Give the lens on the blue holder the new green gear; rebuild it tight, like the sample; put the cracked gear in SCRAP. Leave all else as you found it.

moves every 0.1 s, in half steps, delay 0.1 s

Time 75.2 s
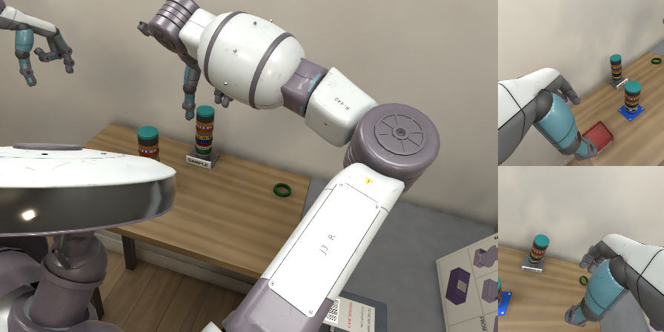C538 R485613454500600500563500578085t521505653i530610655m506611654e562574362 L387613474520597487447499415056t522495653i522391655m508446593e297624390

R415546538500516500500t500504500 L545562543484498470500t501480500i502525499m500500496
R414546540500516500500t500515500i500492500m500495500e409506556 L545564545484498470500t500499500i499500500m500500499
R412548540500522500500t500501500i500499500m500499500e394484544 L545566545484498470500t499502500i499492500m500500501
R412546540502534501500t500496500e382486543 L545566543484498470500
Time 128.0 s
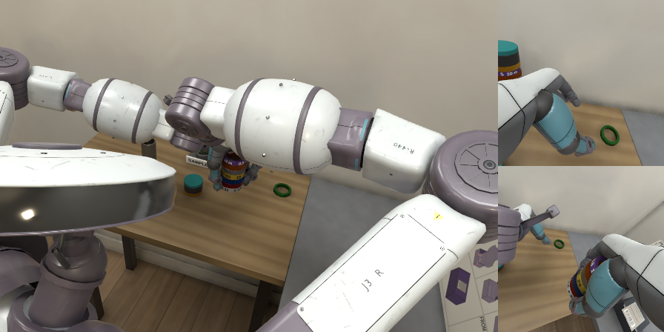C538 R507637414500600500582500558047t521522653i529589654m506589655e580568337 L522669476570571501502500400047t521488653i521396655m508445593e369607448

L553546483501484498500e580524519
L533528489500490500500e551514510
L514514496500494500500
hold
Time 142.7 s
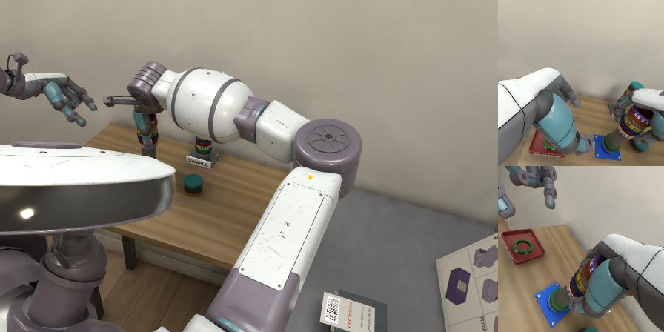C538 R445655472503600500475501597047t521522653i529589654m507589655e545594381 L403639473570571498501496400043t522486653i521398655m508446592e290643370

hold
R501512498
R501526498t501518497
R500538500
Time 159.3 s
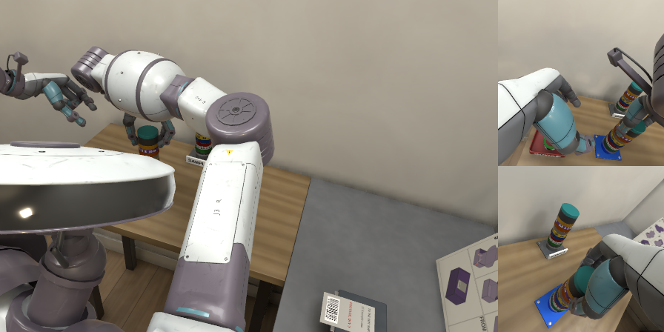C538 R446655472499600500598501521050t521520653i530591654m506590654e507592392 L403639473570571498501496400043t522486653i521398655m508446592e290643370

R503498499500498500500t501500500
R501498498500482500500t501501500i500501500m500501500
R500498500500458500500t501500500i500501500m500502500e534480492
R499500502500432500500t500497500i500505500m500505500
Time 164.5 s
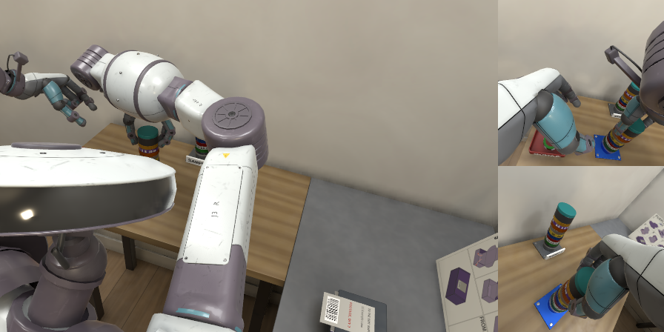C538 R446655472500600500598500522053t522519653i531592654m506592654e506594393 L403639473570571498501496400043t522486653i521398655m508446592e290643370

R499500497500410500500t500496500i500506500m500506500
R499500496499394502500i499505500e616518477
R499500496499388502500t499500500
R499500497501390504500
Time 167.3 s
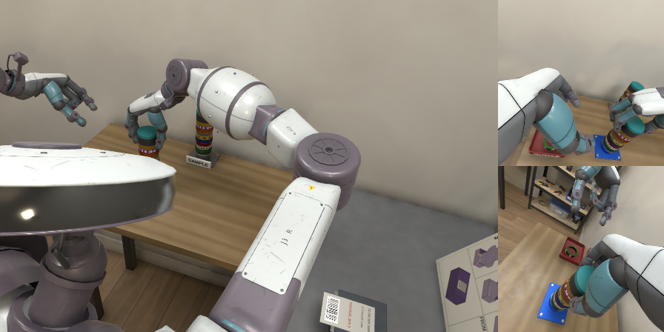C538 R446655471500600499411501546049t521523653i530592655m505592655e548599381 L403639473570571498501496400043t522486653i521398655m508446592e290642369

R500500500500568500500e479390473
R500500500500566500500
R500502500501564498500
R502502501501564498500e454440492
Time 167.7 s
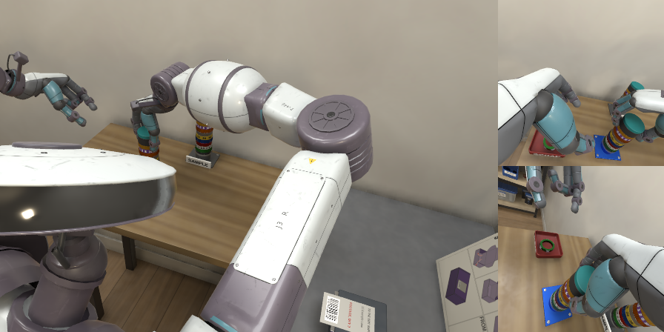C538 R446655471499600499445500583049t521523653i530592655m506592655e544577375 L403639473570571498501496400043t522486653i521398655m508446592e290642369

R502502501501566498500e469484507
R502502501501574498500e476522522
R499502502501586498500e469554540
R499502502499596497500e459578552
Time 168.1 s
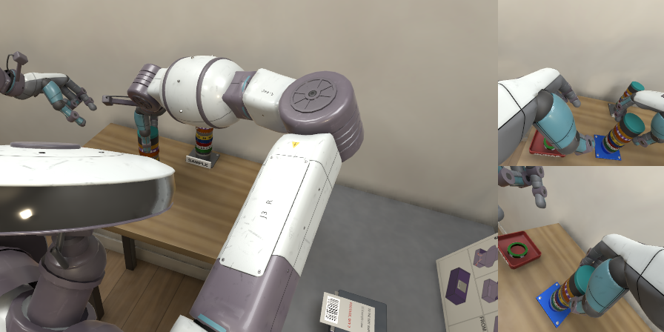C538 R446655471499600500492500600049t522523653i530593655m506592655e537572376 L403639473570571498501496400043t522486653i521398655m508446592e290642369

R501500503499600497500e440584557
R501500503499602496500e422584555
R501500503499606496500
R502500501499606497500
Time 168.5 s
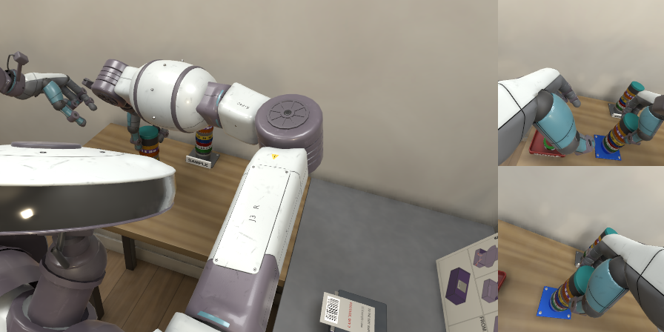C538 R446655472498600500561501579049t522522654i530592655m506591655e526589387 L403639473570572498501496400043t522486653i521398655m508446592e290642369

R500500500497592497500e399510523
R500500500497572497500t501520496i499488497m500494498
R500500500499542497500t500507499i500496499m500498499
R502500501499516497500t500499500i500500501m501500500
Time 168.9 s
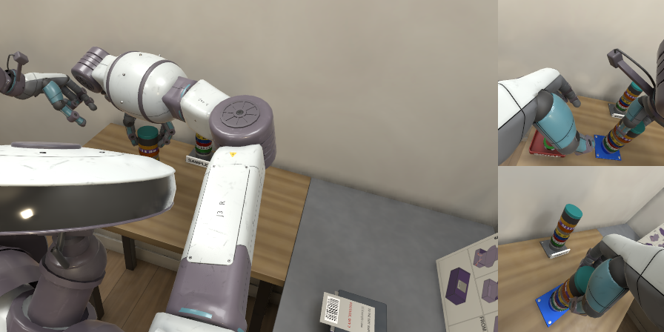C538 R446655472499600500597501524049t522522654i530592655m506591655e507593393 L403639473570571498501496400043t522486653i521398655m508446592e290642370

R501500498499502497500i500501500m501500500
R500500500500492500500t501500500m500501500
R500500500500468500500t501500500i500501500e530484492
R500500500500444500500t500498500i500503500m500503500
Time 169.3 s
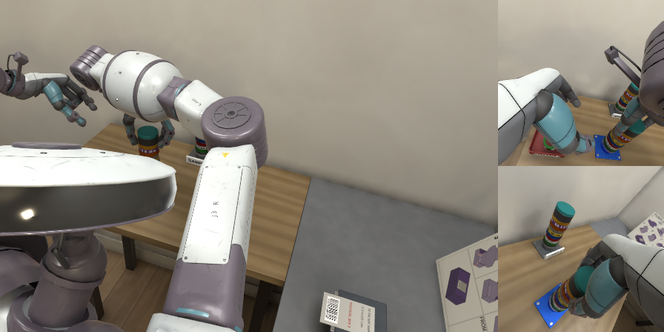C538 R446655472500600500598500519053t522519654i530594655m506592655e506594393 L403639473570571498501496400043t522486653i521398655m508446592e290642369

R501500498500418500500t500495500i500506500m500508500e580474479
R501500498499400502500i500505500m500508500e608502477
R501498498499390502500t500499500m500504500e623532475
R501502498499388502500m500500499
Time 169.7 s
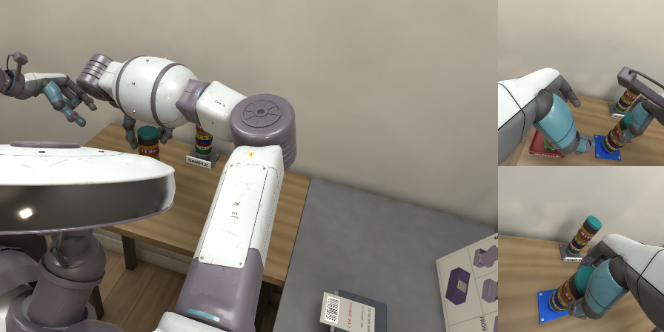C538 R446655472501600500572500569063t522515654i530599655m506600655e521591389 L403639473570571498501496400043t522486653i521398655m508446592e290642369

R501500498501392504500m500499500e608540469
R499500497501396504500m500499500e592526466
R501500498499404504500e568488465
R501498498499416504500e543466469
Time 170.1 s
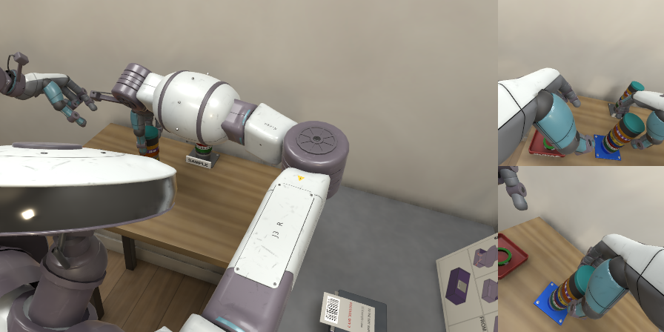C538 R446656472501600500500500600063t522516654i530600655m506600655e543597383 L403639473570571498501496400043t522486653i521398655m508446592e290642369

R500498500501422504500e532484478
R500500500501426504500
R503500503499430504500e520560504
R501500503499432504500
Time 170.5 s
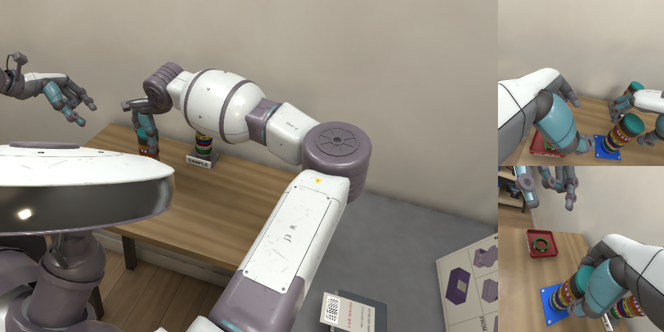C538 R445655471501600501443500582063t522516654i530600655m506600655e550595379 L403639473570571498501496400043t522486653i521398655m508446592e290642369

R500500500499430502500
R499500497497426501500
R498500499497426501500t499501500i499499500m500499500e458558529
R500502500497430501500t499505500i499495500m500495500e450516526
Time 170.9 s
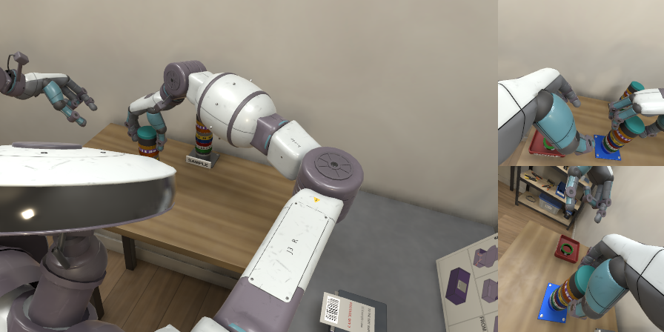C538 R446655471500600501410500543063t522516654i530600655m506599655e549611383 L403639473570572498501496400043t522486653i521398655m508446592e290642369

R500502500498434499500i500495500e447484521
R500498500500456500500t500505500i500495500m500495500e459476517
Rt500504500i500494500m500495500
R500498500498498499500t500500499i500494500m500495500
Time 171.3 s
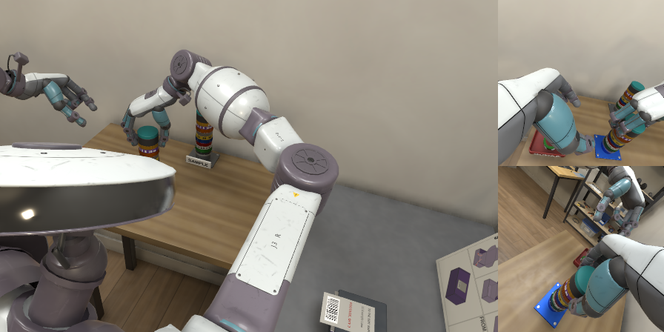C538 R446656471500600501400500499054t521520654i530594655m506594654e539611387 L403639473570571498501496400043t522486653i521398655m508446592e290642369

Rt500507499i500495499m500498499
Rt501517497i500490498m500496498
R500500500500522500500t502526495i500485497m500493498
R500500500500550500500i500485497e543466478
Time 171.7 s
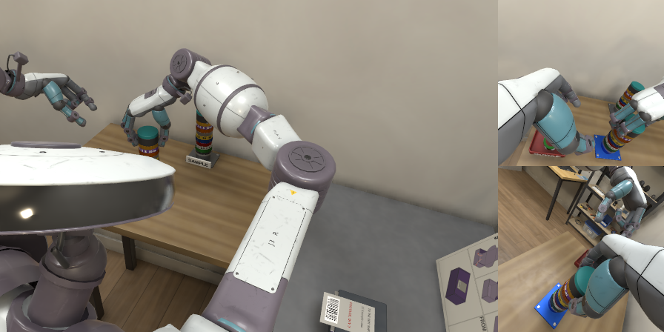C538 R446655471500600500400500498051t522521653i530592655m506592654e538611387 L403639473570571498501496400043t522486653i521398655m508446592e290642369

R500500500500566500500t502526495i499484497m500492499
R500500500500572500500m500491498
R499500502500574500500i499483496e525412468
R499500502502570501500
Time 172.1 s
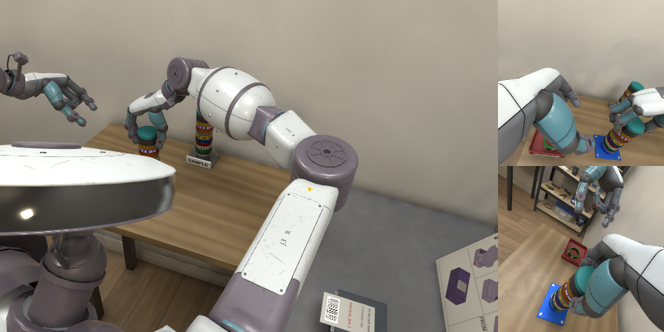C538 R446655471500600499409500541049t521522653i530592655m505592654e547601382 L403639473570571498501496400043t522486653i521398655m508446592e290642369

R500502500503566499500
R500502500501566498500e464386474
R501502503500566500500
R501502503500566500500e452426487
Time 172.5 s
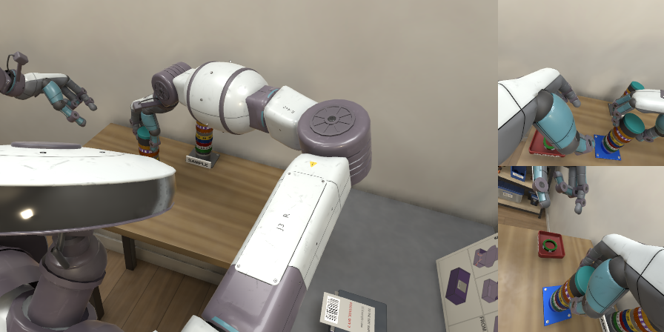C538 R445655471500600500441500581049t521522653i530591654m505592654e545579376 L403639473570571498501496400043t522486653i521398655m508446592e290642369

R502502501501564498500e464470501
R501502503501568498500e474506515
R501502503501580498500e473538532
R501502503501594498500e462566547
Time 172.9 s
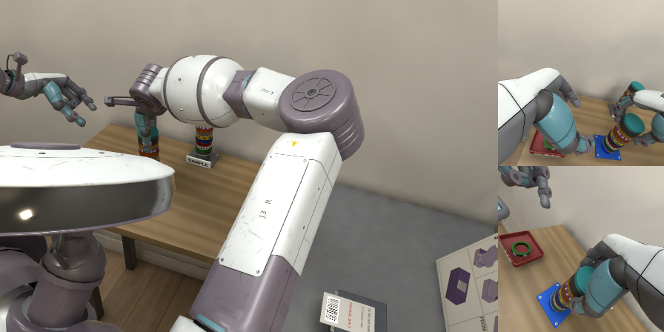C538 R445655472499600500486500599049t522522653i530591654m505591654e537570376 L403639473570571498501496400043t522486653i521398655m508446592e290642369

R501502504499602497500e451594558
R501500503499604497500e433602561
R501502503499606497500
R502502501499610497500
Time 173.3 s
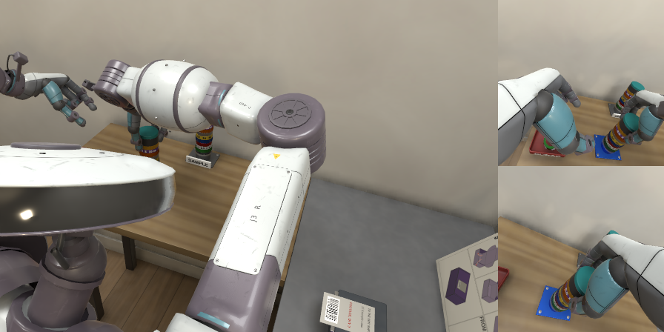C538 R446655472499600500556501583049t522521653i530591654m505591654e528588387 L403639473570571498501496400043t522486653i521398655m508446592e290642369

R502500501499598496500e396516526
R502500501497578495500t501524496i499487498m501494499e411508516
R500500500497550497500t501511498i500494499m501497499
R500500500498524499500t501500500i500500499m500499500
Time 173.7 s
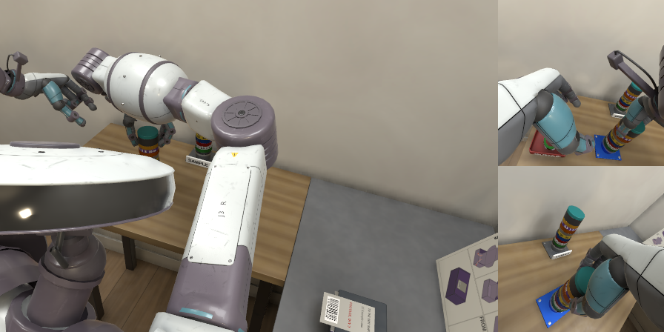C538 R446655472499600501596500526049t521521653i530591654m505591654e508593392 L403639473570571498501496400043t522486653i521398655m508446592e290642369

R503500499500506500500t501499500i500500499m500500499
R501500498500494500500t501499500i500501500
R498500499498474499500t501500500m500501500
R498502499498452499500t501499500i500502500m500502500e541480490
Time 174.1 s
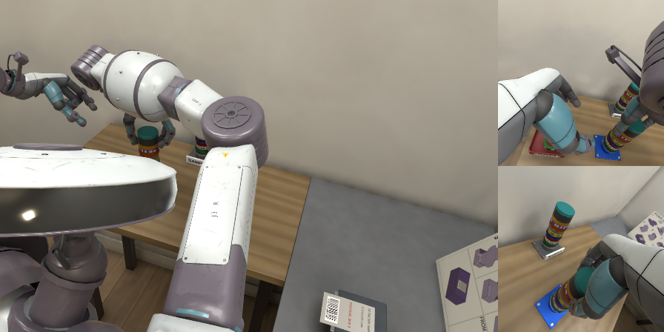C538 R446655472500600501598500518053t521518653i530592654m505592654e505594393 L403639473570571498501496400043t522486653i521398655m508446592e290642370

R500502500500426500500t500495500i500506500m500507500
R499500497499404502500t500496500i500506500m500506500e603502480
R499500497499392502500t500499500
R501500498501390503500
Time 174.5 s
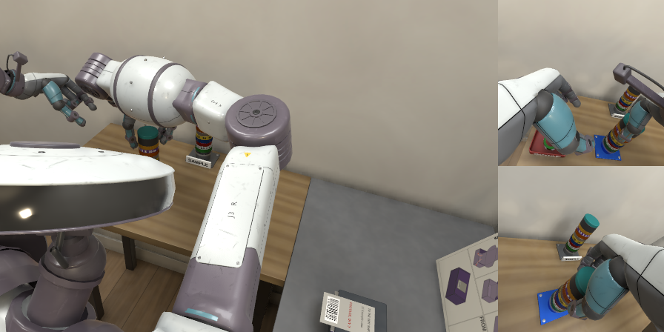C538 R446656472501600499576500564062t521515653i530598654m505598654e519591390 L403639473570571498501496400043t522486653i521398655m508446592e290642369

R501500498501390504500t500502500
R499500497499392504500e601534466
R499500497499400504500e576502465
R499500497501414504500e551466465
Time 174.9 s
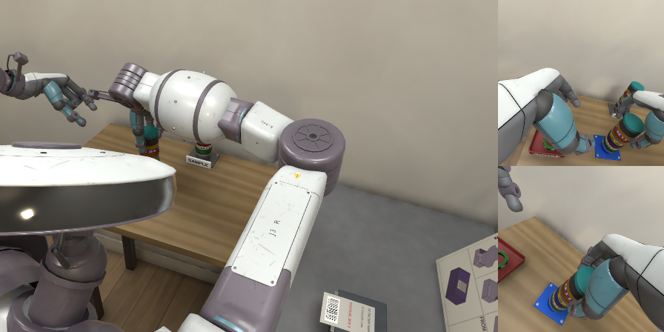C538 R446656472501600499505501600062t521516653i530599654m505599654e541597384 L403639473570571498501496400043t522486653i521398655m508446592e290642369

R501500498501422504500e535476475
R501498498499426504500e529514488
R502500501499428504500
R502502501499430504500
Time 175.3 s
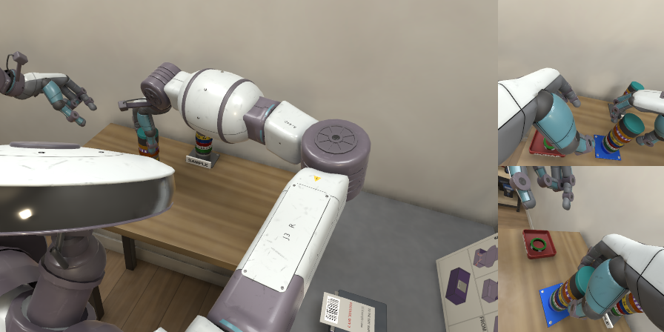C538 R445655471501600500447500585062t522517653i530599654m505599654e549594379 L403638473570571498501496400043t522486653i521398655m508446592e290642369

R502502501499430504500
R500500500497428501500e481574521
R498500499497426501500
R498500499497428501500t500504500i499497501m501497501e452532527
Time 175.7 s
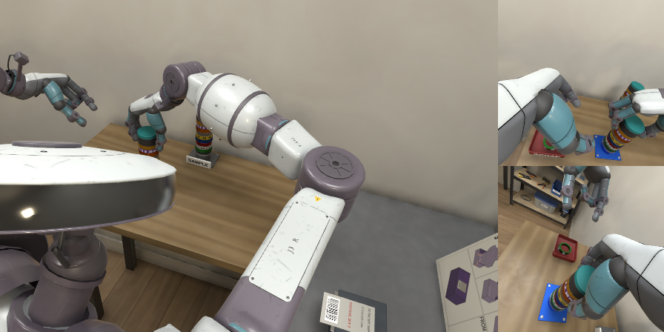C538 R446655471500600501412500547062t522517653i530599654m505599654e549610382 L403639473570572498501496400043t522486653i521398655m508446592e290642369

R500500500497432501500t500505500i499495501m501496501e447498523
R500498500500448500500t500505500i500495500m500495500e454488519
R498500499500474500500t500504500i500494500m500495500
R498500499498494499500t500499500i500499500m500495500
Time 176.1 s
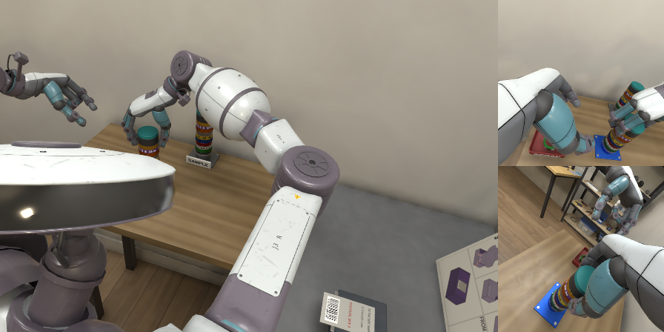C538 R446655471500600501400499501054t522520653i530595655m506595655e540613387 L403639473570571498501496400043t522486653i521398655m508446592e290642369

Rm500495500
Rt500505499i500496499m500499499
R500500500500514500500t500516498i500489498m500497499
R500500500500542500500t501524496i500484497m500494498e537474482
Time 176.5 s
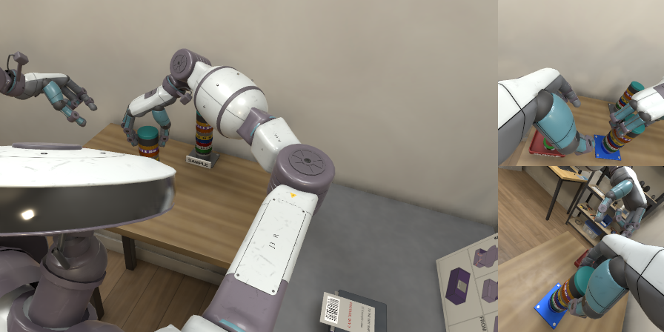C538 R446655471500600500400500498053t522519653i530593655m506592655e538613388 L403639473570571498501496400043t522486653i521398655m508446592e290642369

R500500500500562500500t502526495i500484497m500493498
R500500500500570500500t502527495i499484497m500492498
R500500500500574500500t502526495i499483497e535422469 Le500502500
R499500502502572501500
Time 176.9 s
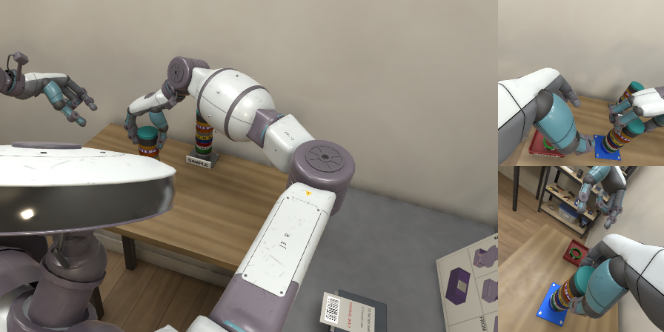C538 R446656471500600499407500537049t521522653i530591654m505591654e547605383 L403639473570571498501496400043t522486653i521398655m508446592e290642369

R499502502502568501500e498398472
R502502501500566500500
R499502502501566498500
R501502503501566498500e457422489
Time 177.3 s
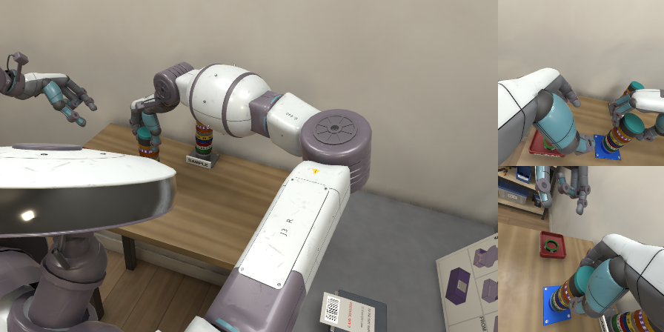C538 R445655471500600499438500578049t521522653i530592655m505591654e547584377 L403639473570571498501496400043t522486653i521398655m508446592e290642369

R502502501501566498500e468466501
R501502503500568500500e476508516
R501502503500578500500e476542530
R501502503501592498500e463570545
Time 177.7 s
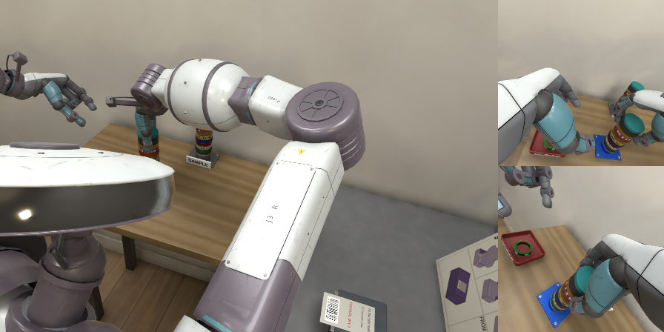C538 R445655472499600500483500599049t521522653i530591655m505591654e540576377 L403639473570571498501496400043t522486653i521398655m508446592e290642369

R501502503499600497500e442578553
R501502503499602497500
R501502503499604497500
R502502501497606495500e385508533
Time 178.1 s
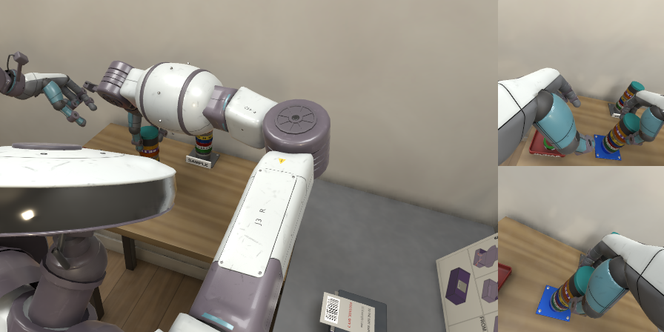C538 R446655472498600500552501586049t522521653i530591655m505590654e529588386 L403639473570572498501496400043t522486653i521398655m508446592e290642370

R502502501497602497500
R502502501497586497500e410518520
R503502499497560497500t502515498i499491498m501496499
R503502499499530497500t501501500i500499500m500499500
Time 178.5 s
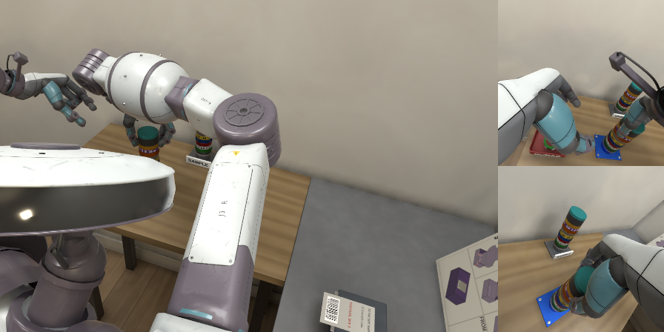C538 R446656472499600501596501529049t521521653i530591655m505590654e509591392 L403639473570571498501496400043t522486653i521398655m508446592e290642370

Rt501500500i500501500m500501500
R500502500498498499500t501500500
R500502500498482499500t501501500i500501500m500501500
R500502500498460499500t500500499i500501500m500502500
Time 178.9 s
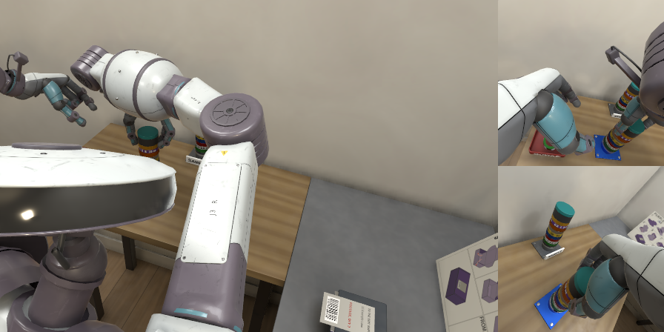C538 R446656472500600500598500517053t522519654i530592655m505591654e505592393 L403639473570571498501496400043t522486653i521398655m508446592e290642370

R500500500499434502500t500497500i500505500m500505500e565480485
R499500497499410502500t499495500i500507500m500507500e596500482
R499498497499394502500t499497500
R501500498499388502500t499500500
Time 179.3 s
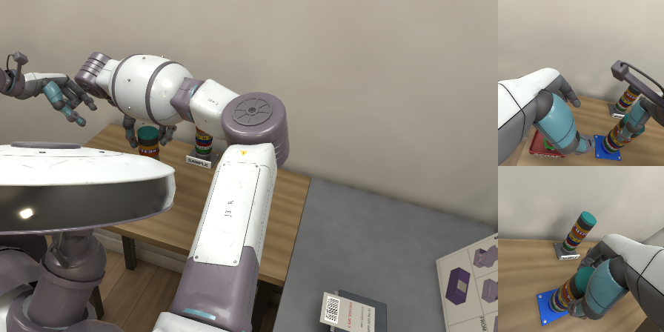C538 R446656472501600500580500559060t522516653i530597655m505597654e517590390 L403639473570571498501496400043t522486653i521398655m508446592e290642369

R499498497501390503500t500502500
R499500497501392504500e604536468
R499500497501398504500t500501500e584512465
R501500498501410504500e559480466
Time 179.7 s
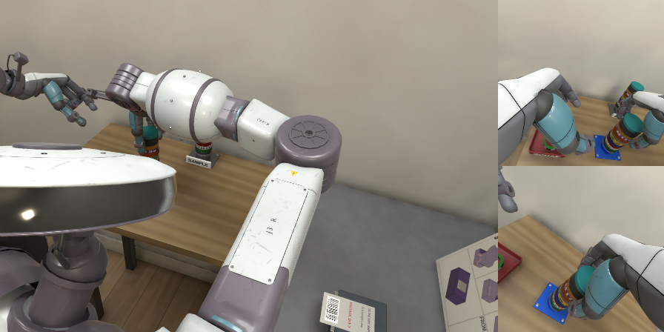C538 R446656472501600499511500599063t522516653i530599655m505599654e540596384 L403639473570571498501496400043t522486653i521398655m508446592e290642369

R501498498499422504500e541488475
R501498498499426504500
R500498500499426504500
R502500501499428504500
